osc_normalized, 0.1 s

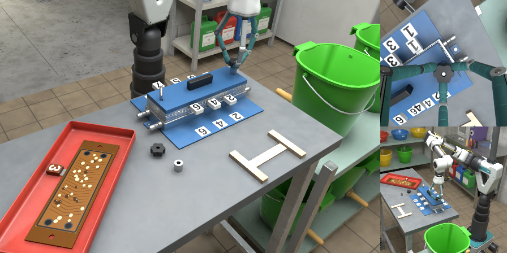R 487 -95 107, 0 0 -100, 95 30 0, 26, tips 0 -19 198, 17 10 199, -18 9 199. Base. Camera 987 -841 587, -51 58 -63, 72 69 7

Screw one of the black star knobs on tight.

[0.000, 0.000, 0.000, -0.002, 0.001, -0.335, 0.87, 0.000, 0.000, 0.000, 0.000, 0.000, 0.000, 0.000, 0.000, 0.000, 0.000, 0.000, 0.000]
